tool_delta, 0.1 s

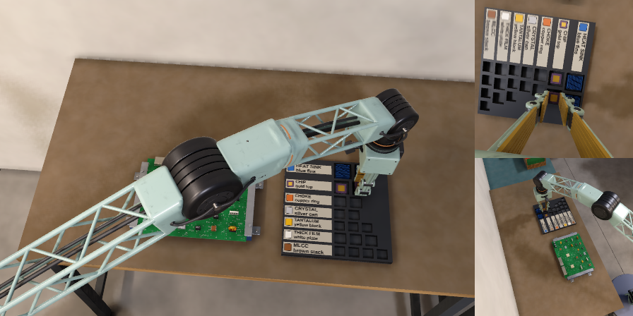R 335 1317 665, 0 100 0, 8 0 100, 29. Base. Camera 2223, -1 87 49, 100 1 0

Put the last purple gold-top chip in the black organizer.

R501500504500500500471 B500500500
